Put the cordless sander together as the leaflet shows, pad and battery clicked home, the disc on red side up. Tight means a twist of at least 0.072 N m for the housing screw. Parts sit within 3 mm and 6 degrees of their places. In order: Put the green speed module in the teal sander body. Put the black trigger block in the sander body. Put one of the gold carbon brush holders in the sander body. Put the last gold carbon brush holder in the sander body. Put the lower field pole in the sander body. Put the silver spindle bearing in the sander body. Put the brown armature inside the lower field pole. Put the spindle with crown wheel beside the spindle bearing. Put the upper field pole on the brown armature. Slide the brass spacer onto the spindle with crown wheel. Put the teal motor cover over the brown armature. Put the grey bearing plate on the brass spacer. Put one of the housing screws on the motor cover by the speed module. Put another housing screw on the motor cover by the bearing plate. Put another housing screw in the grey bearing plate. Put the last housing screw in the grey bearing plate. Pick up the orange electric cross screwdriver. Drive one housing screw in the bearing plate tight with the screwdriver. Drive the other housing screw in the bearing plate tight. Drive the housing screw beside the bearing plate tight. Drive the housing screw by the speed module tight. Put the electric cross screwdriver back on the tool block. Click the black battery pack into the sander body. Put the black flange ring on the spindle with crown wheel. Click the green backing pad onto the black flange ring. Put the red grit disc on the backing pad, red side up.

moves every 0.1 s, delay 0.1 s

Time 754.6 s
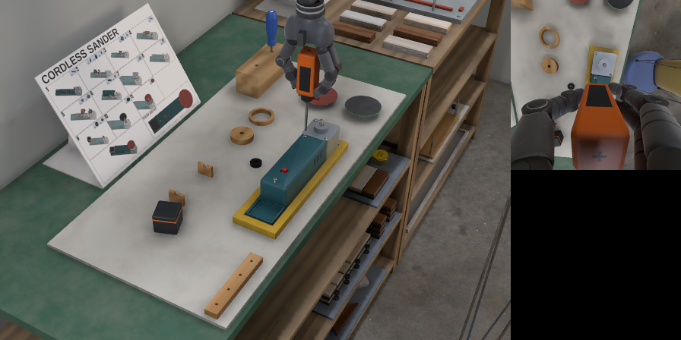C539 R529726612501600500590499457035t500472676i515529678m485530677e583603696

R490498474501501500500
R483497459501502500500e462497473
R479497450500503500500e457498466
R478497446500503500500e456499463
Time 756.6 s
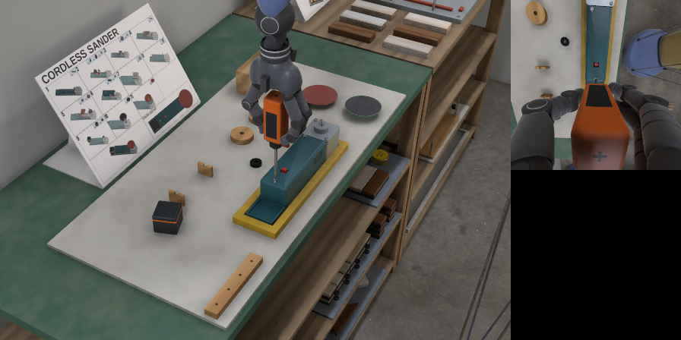C539 R510728570502600500586499450035t500472676i515529678m485530677e546600661

R501500499
hold
R501499499
hold
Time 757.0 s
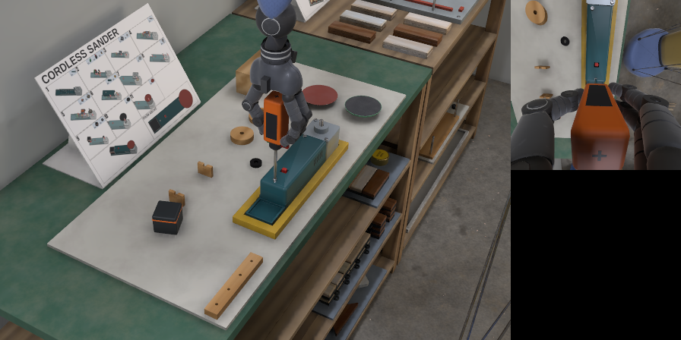C539 R510729570501600500586499450035t500472676i515529678m485530677e546600662

hold
R501501499
R501503499
R501504499
R501505499
R501506499
hold
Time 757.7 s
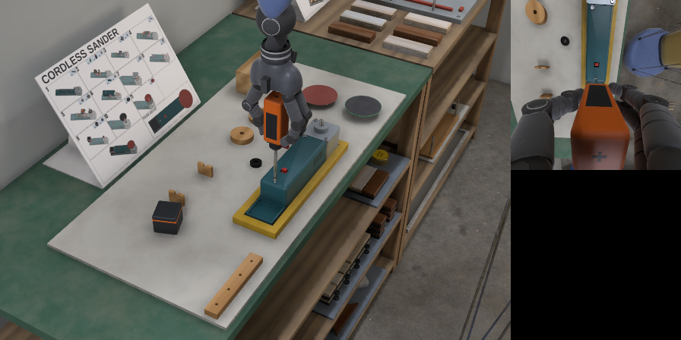C539 R510729570501600500586499450035t500472676i515530678m485530677e546601662

hold
R502506499
R502506499
hold
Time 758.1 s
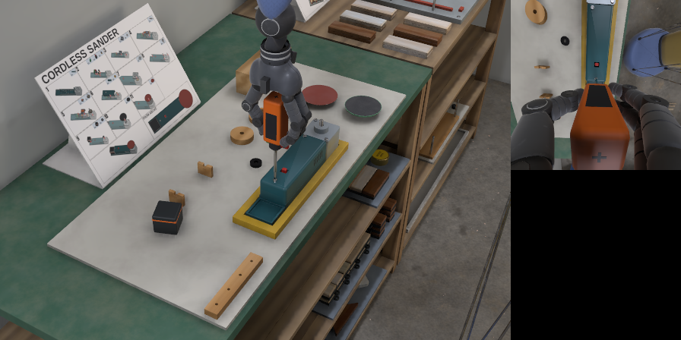C539 R510729570501600500586499450035t500472675i515529678m485530677e546601662

R502506499
hold
R502506499
hold
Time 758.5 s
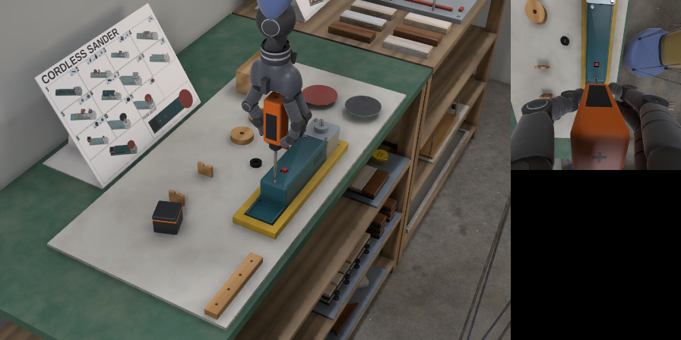C539 R510729570501600500586499450035t500472675i515529678m485530677e546601662

R502506499
hold
R502506499
hold
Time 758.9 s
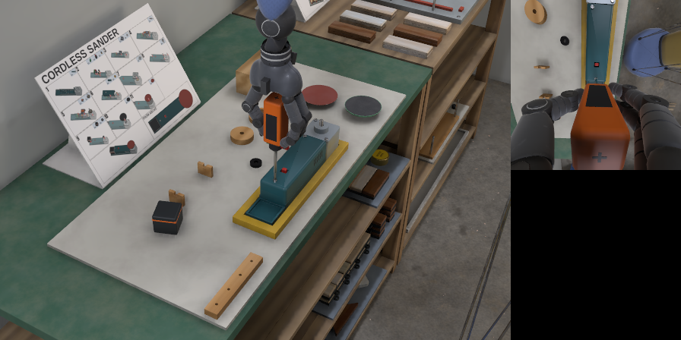C539 R510730570501600500586499450035t500472675i515530678m485530677e546601662

hold
hold
hold
hold
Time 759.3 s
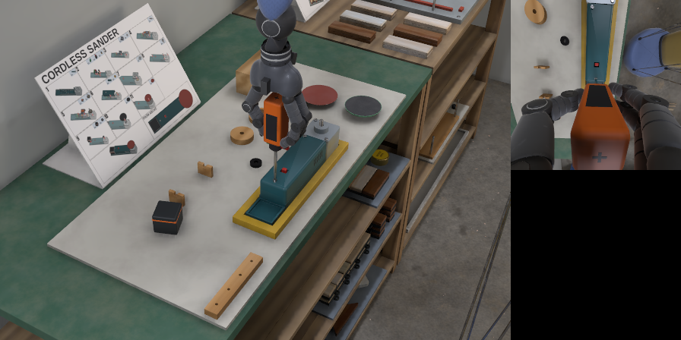C539 R510730570501600500586499450035t500472675i515530678m485530677e546601662

R502507499
hold
R502506499
hold
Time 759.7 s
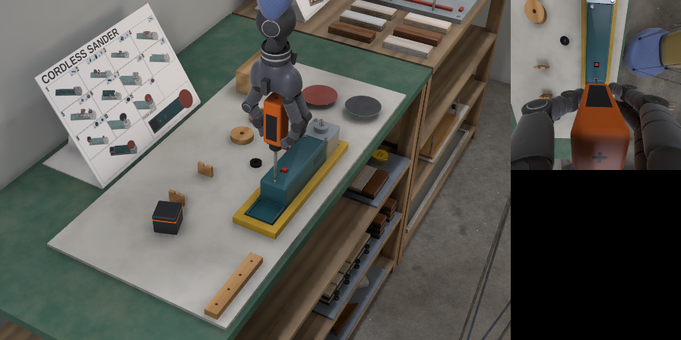C539 R510730570501600500586499450035t500472675i515530678m485530677e546601662

hold
R502506499
hold
R502506499
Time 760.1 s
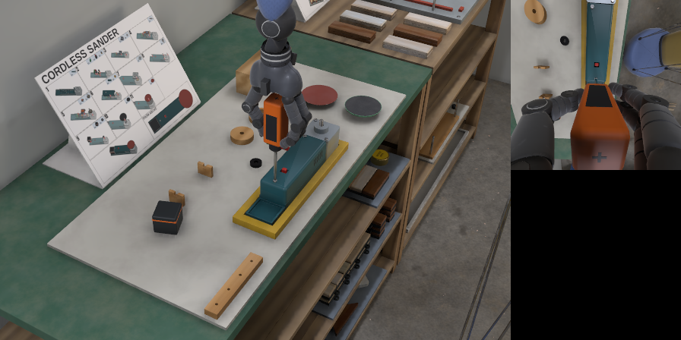C539 R510730570501600500586499450035t500472675i515530678m485530677e546601661

hold
hold
hold
hold
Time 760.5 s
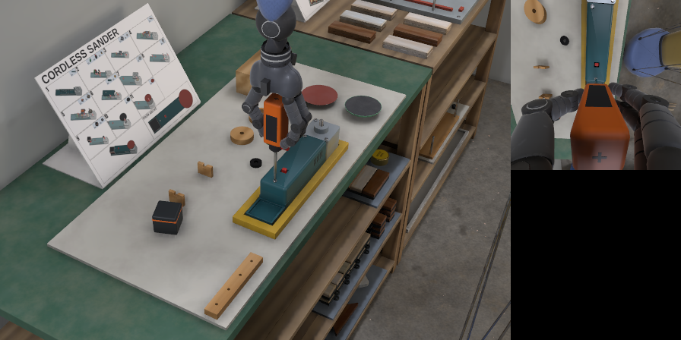C539 R510730570501600500587499450035t500472675i515529678m485530677e546601661

hold
R502506500
hold
hold
R502507499
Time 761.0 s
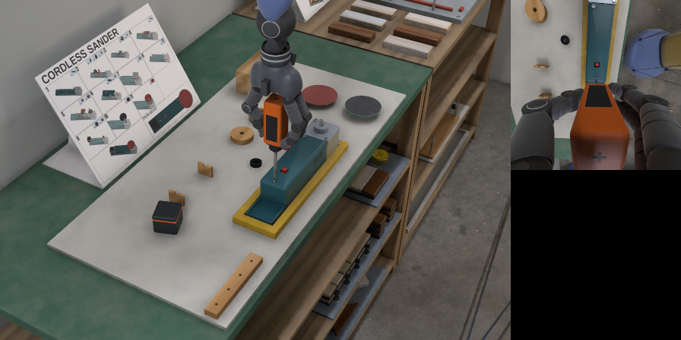C539 R510730570501600500587499451035t500472675i515529678m485530677e546601662

hold
hold
hold
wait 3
R502504499500500500500
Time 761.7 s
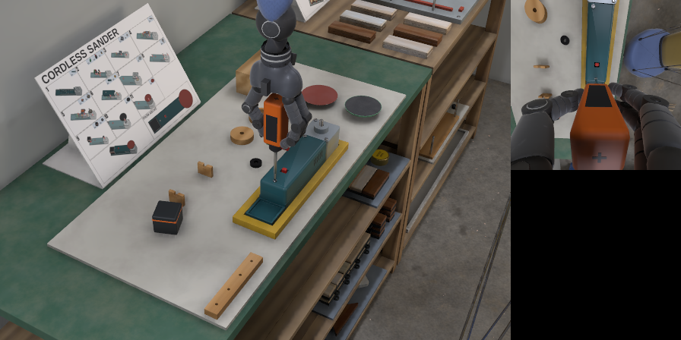C539 R510730570501600500587499451035t500472675i515529678m485530677e546602661

R502502499500498500500
R502501499500498500500
R502500499500498500500
R502499499
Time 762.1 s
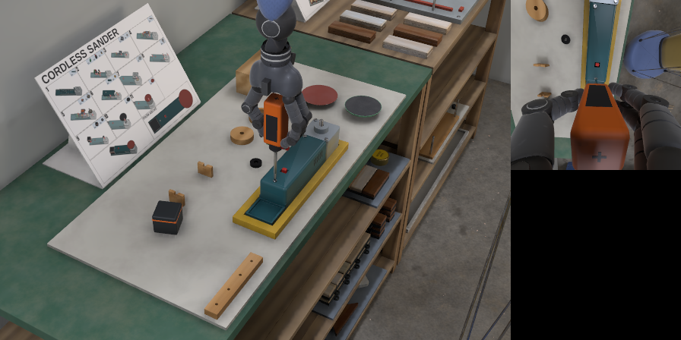C539 R510730570501600500588499453035t500472676i515529678m485530677e546601662

hold
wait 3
R501497498
R501494498
R500490499
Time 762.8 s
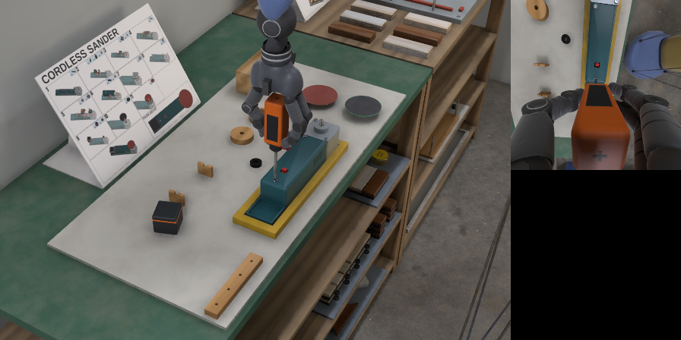C539 R510730570501600500589499454035t500472676i515529678m485530677e546601662

R501486499
R501489499
hold
hold
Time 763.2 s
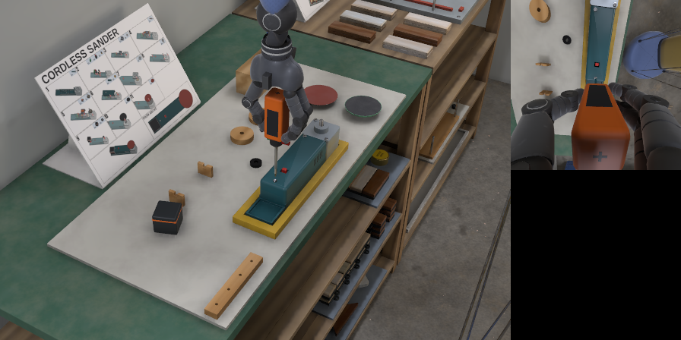C539 R510726570501600500589499454035t500472676i515530678m485530677e547599662

hold
hold
R500498512
R499498527
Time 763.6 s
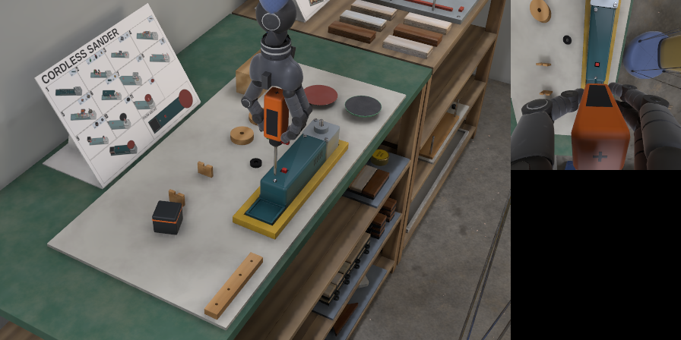C539 R510726570501600500589499454035t500472676i515530678m485530677e547599662

R498498544500501500500e526497530
R497499555e532497535
R496498560e535499536
R496498561e535500533
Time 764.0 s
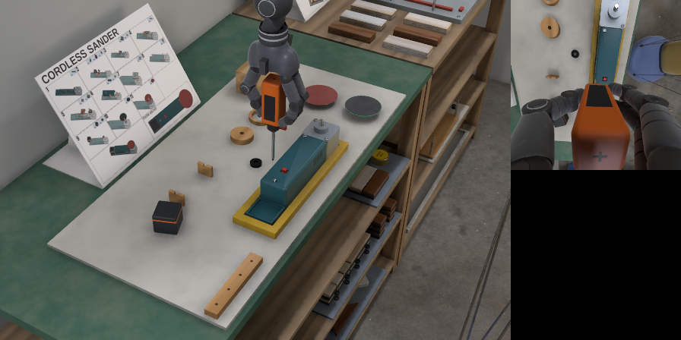C539 R509727587501600500588499453035t500472676i515530678m485530677e556598673

R496498559501501500500e533500529
R496498559e534502529
R496498559501501500500e533501526
R496498560e532502524
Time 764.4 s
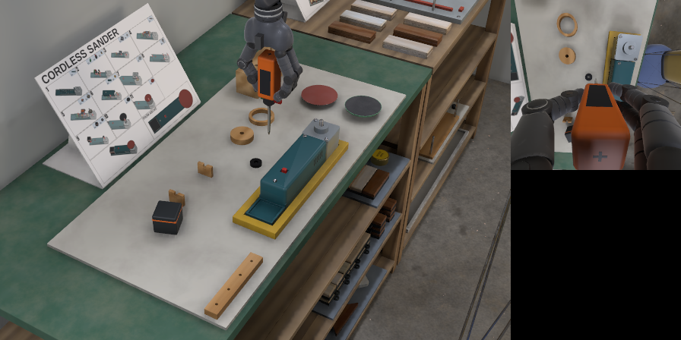C539 R507727612502600500588498452035t500472676i515530678m485530677e571598687

R496499560e530502521
R496498560501501500500e527501518
R496498560e527502517
R496497560e525501515
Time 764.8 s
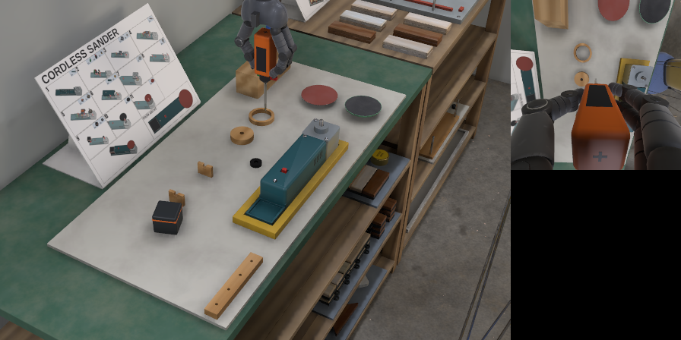C539 R505727638502600500587498452035t500472676i515530678m485530677e583598696

R496498559500501500500e521501512
R496498560
R496498559501501500500
R496498559
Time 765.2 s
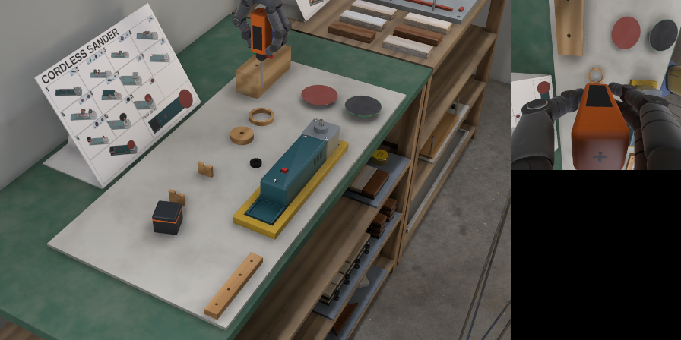C539 R502727666503600499587497450035t500472676i515530678m485530677e595599702

R496498561e509504505
R496498557e506501503
R497498543501501501500e502501501
R499499527
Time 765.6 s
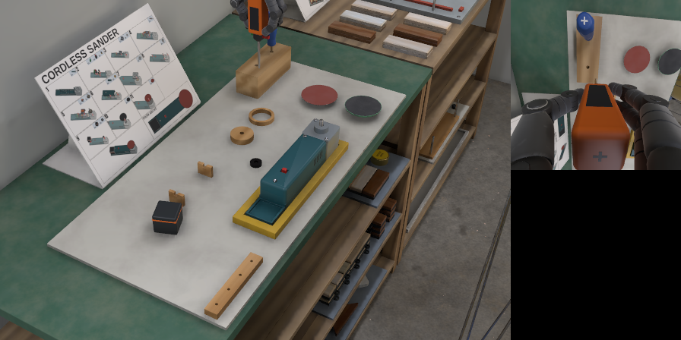C539 R501728689503600499587497450035t500472676i515530678m485530677e598599704

R500499511
hold
hold
R501497498501500500500
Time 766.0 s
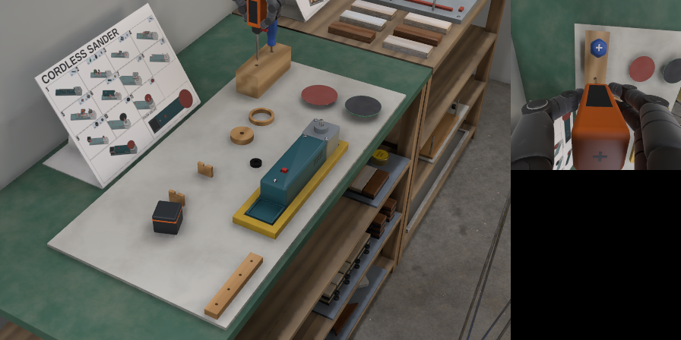C539 R500728696502600499586498449035t500472676i515530678m485530677e599599704

hold
R501500498
R501502498
R500503498
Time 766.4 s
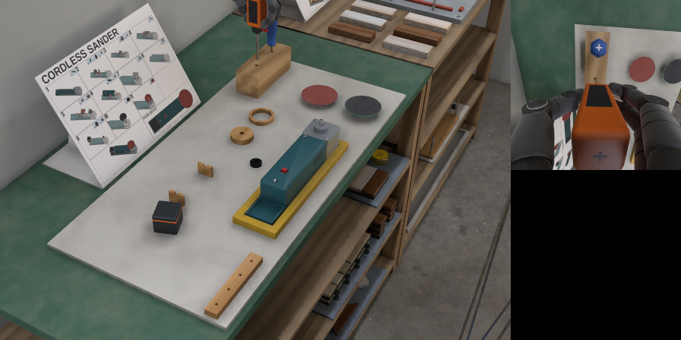C539 R500729696502600500586498449035t500472676i515530678m485530677e599599704

R500502498
R501502498
R502502498
R502502498
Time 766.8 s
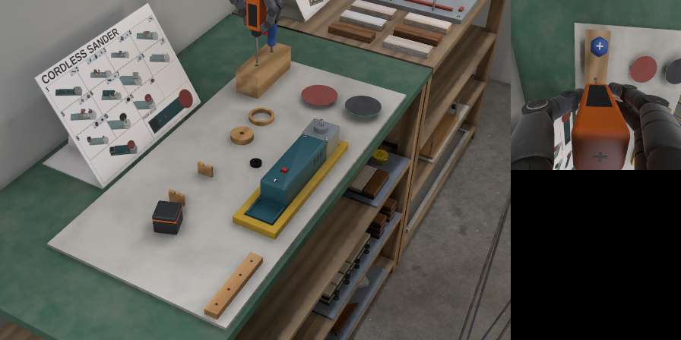C539 R500731696503600500586498449035t500472676i515530678m485530677e598600704

R501502499
R501501499
hold
hold
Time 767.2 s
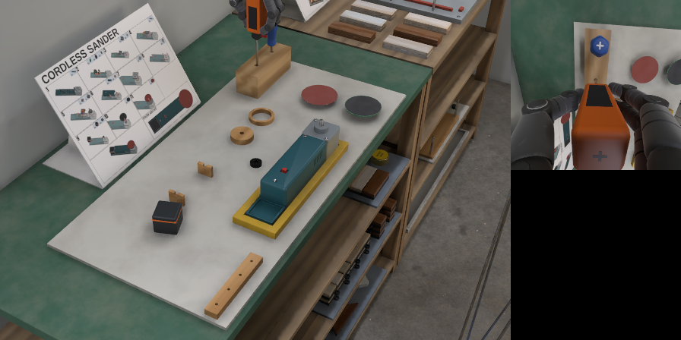C539 R500733696503600500586498449035t500472676i515530678m485530677e598601704

hold
hold
hold
R501496498
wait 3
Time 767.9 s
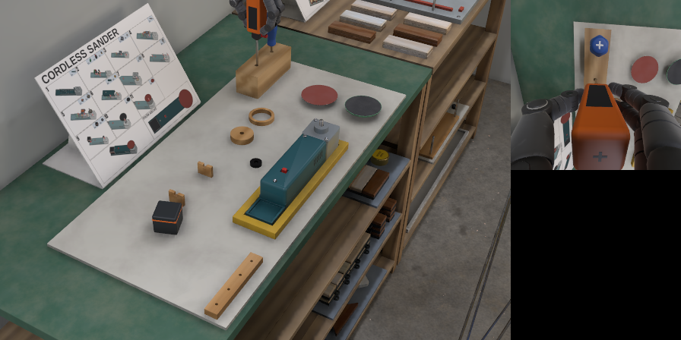C539 R500733696502600500586498449035t500472676i515530678m485530677e598601704

R501505499
R501513499
R501519499
R501521499
R501518499
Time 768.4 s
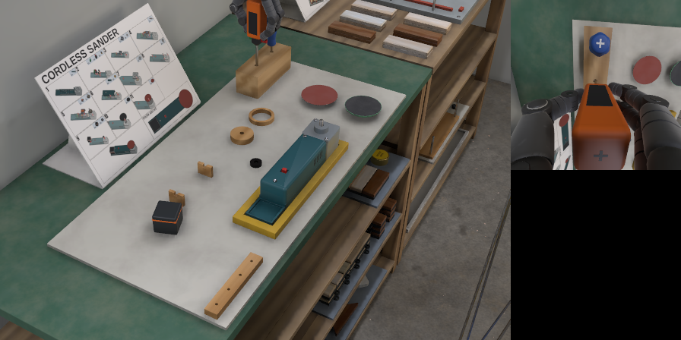C539 R500739696503600500586498449035t500472675i515530678m485530677e596605703

R502515499
R502510498
R502506498
R501502499e495502498
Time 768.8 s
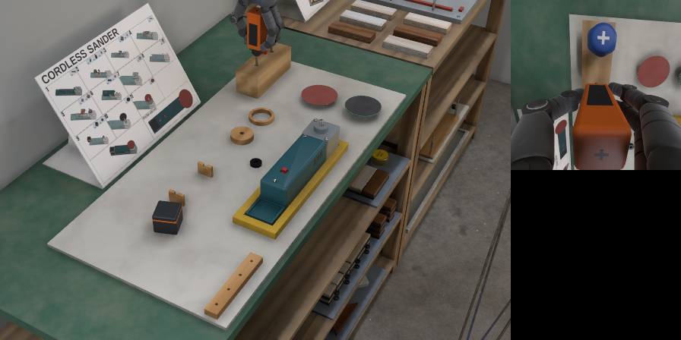C539 R500746696502600500586498449035t500472675i515530678m485530677e595608703

R501500499e495501498
Re494502497
R501498499
hold
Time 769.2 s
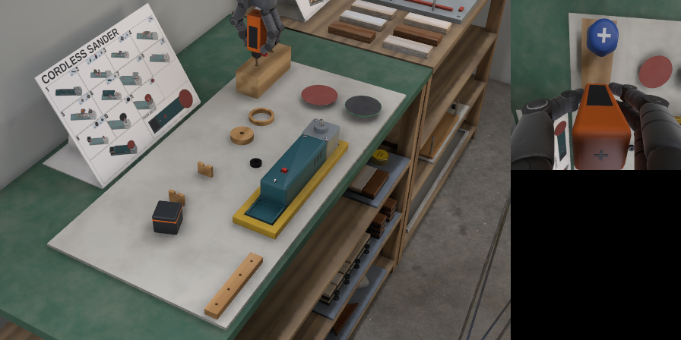C539 R500747696502600500586498449035t500472675i515530678m485530677e594608703

hold
Rt500526490i500477493m500479494
Rt500509497i500492498m500493498
Rt500499500i500501500m500501500
R501498498t500498500i500502500m500502500
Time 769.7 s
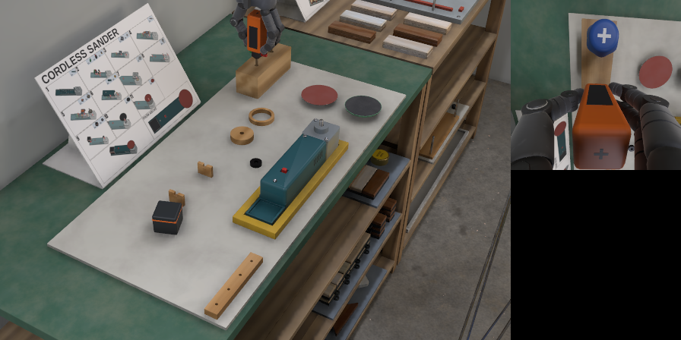C539 R500747696502600500586498449037t500471676i515530678m485531678e594608703

Rt500497500i500503500m500503500
Rt500497500i500504500m500504500
Rt500491500i500507500m500507500
R501498499m500505500
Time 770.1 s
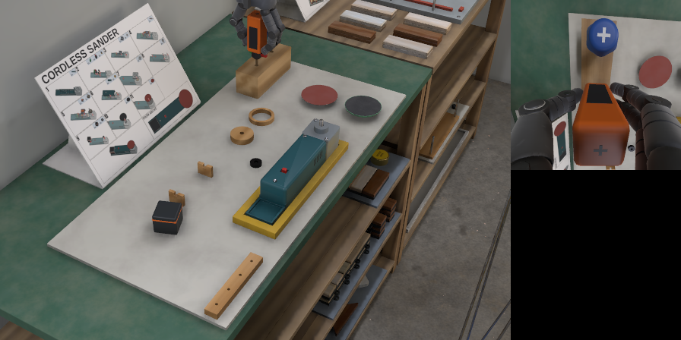C539 R500747696502600500586498449047t500466676i515535678m485536678e594608703

hold
hold
Rt500499501
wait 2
R501492499
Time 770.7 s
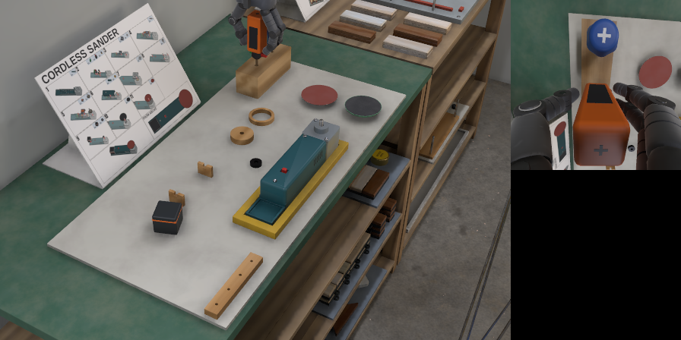C539 R500747696503600500586498449057t500459677i515539678m485539678e594608703

R501485499
R501475498
R501467498
R501460498e505483501
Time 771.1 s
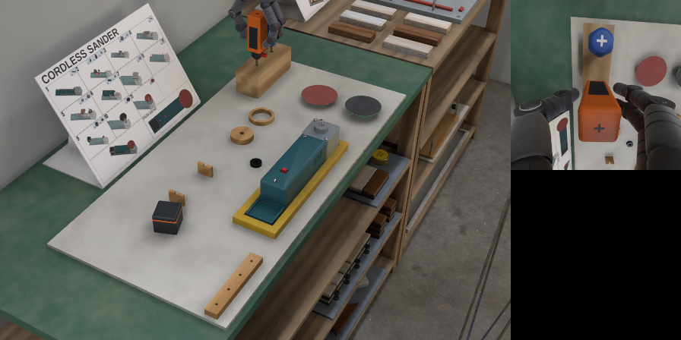C539 R500739696502600500586498449057t500460677i515539678m485539678e597604704

R501456498e506481501
R501455498e504483500
R501458498e502485499
R500472499
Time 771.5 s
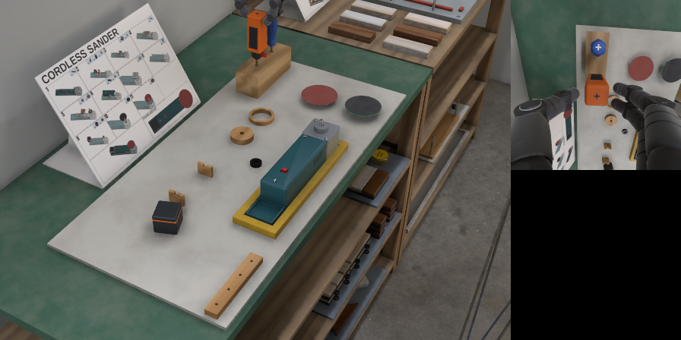C539 R500721696502600500586499449057t500460677i515539678m485539678e601596705

hold
hold
hold
hold
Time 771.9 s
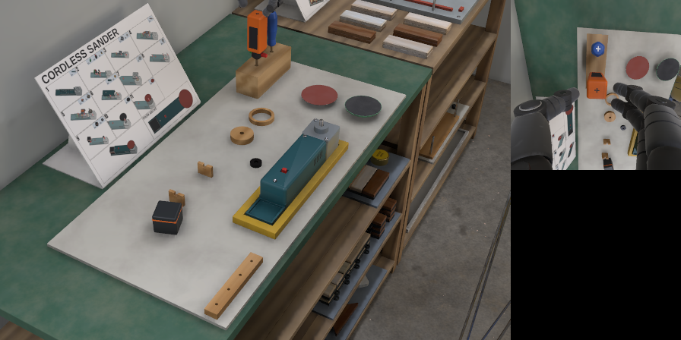C539 R500719696502600500586498449057t500460677i515539678m485539678e600595704

R502498498
hold
R502498498
hold
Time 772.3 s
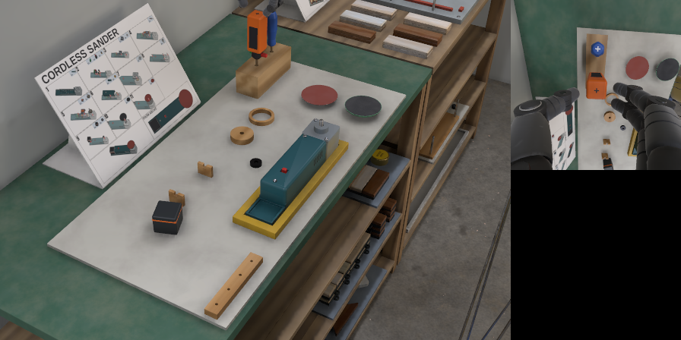C539 R500719696502600500586498449057t500460677i515539678m485539678e601595704

R501498498
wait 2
R497498485500502500500t500495500i500505500m500505501
R491499470500504501500
R485500454500507501500m500504500
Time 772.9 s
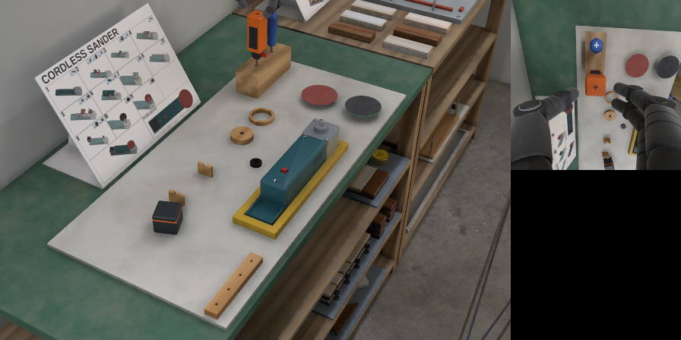C539 R499719692502600500585498448061t500457677i515541678m485541678e600595704

R482500446500510500500e472501486
R481500440500512500500
R481499439500514500500
R482500440499515500500
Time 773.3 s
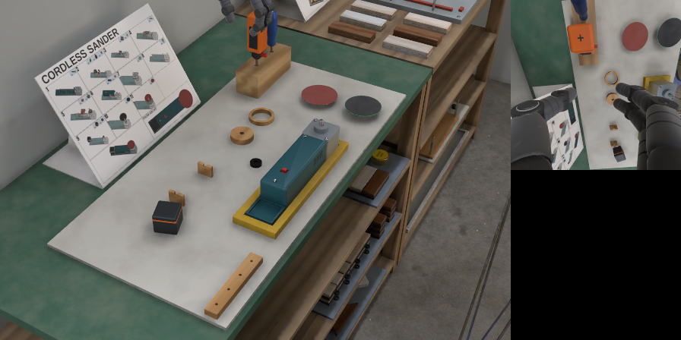C539 R490719667502600500575499433066t500455677i515544678m485544678e587596697

R481500440499515500500e466505479
R481500440500516501500e464504476
R480499438500516501500e465504475
R481500439500517501500
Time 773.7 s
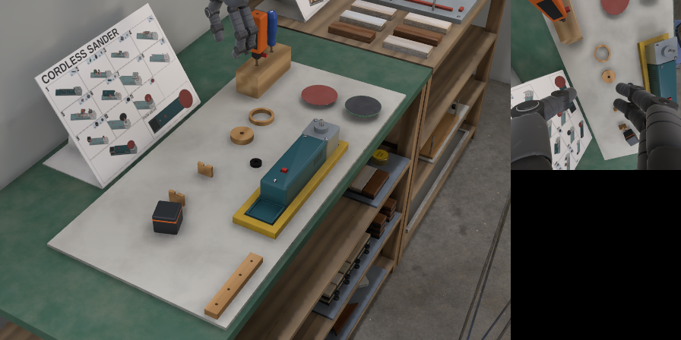C539 R483720646502600500560499420066t500455677i515544678m485544678e576597691

R481500439500517500500
R481500440500517500500e464508469
R480500440499517501500e464494464
R481500441500517501500e465492462
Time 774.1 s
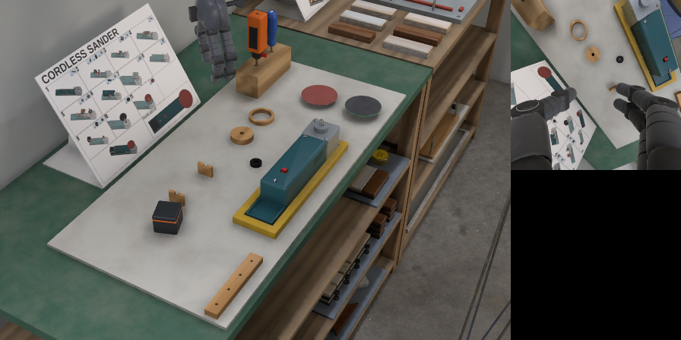C539 R474721621501600500538500408066t500455677i515544678m485544678e561599679

R482499440500517500500e466501462
R482499439500517500500
R481500440500516501500
R481501440500515501500e468501454
